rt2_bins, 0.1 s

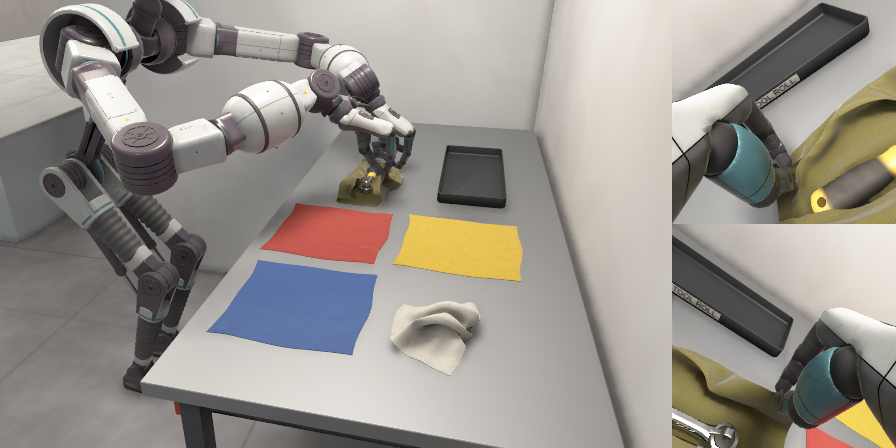R 835 -143 944, 20 2 -98, 98 5 20, 0, tips 21 50 152, 25 68 154, 9 56 78. L 837 89 879, -1 -1 -100, -100 4 1, 0, tips 22 -49 151, 25 -69 153, 9 -54 80. Base. Camera 1040 -1446 1435, -22 87 -44, 97 24 0

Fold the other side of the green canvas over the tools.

0 128 128 128 128 128 128 255 128 128 128 128 128 128 128 128 128 128 128 128 128 128 128 255 128 128 128 128 128 128 128 127 128 128 128 128
